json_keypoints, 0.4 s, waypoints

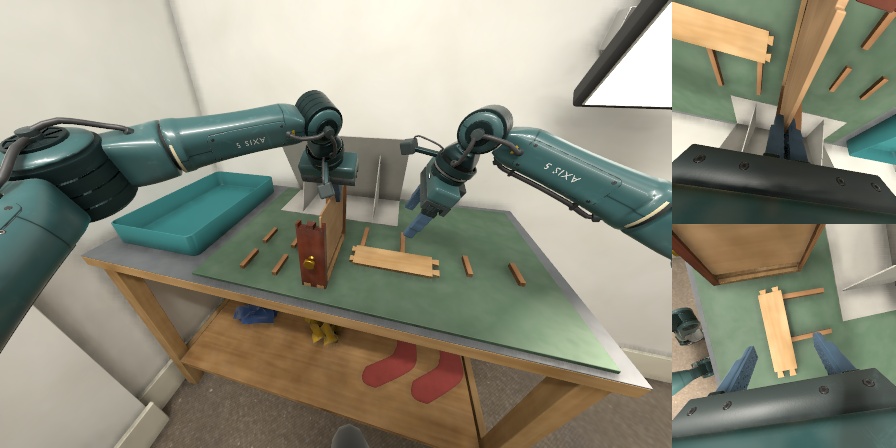R 547 -138 160, 28 30 -91, 95 -21 23, 78. L 603 30 182, 49 -10 -86, 19 98 0, 3. Base. Camera 119 4 410, 84 4 -53, 5 -100 0
{"right": {"points": [513.0, -173.8, 269.4, 500.5, -128.1, 148.8, 593.8, -148.3, 171.3]}, "left": {"points": [543.6, 42.0, 286.0, 605.0, 41.3, 182.3, 600.5, 18.3, 182.4]}, "base": [0.0, 0.0, 0.000]}

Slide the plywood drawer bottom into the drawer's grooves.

{"right": {"points": [512.5, -173.8, 269.7, 500.3, -127.5, 149.2, 593.5, -149.1, 171.4]}, "left": {"points": [543.1, 41.9, 262.7, 604.7, 39.6, 159.3, 600.8, 20.0, 159.3]}, "base": [0.0, 0.5, 0.000]}
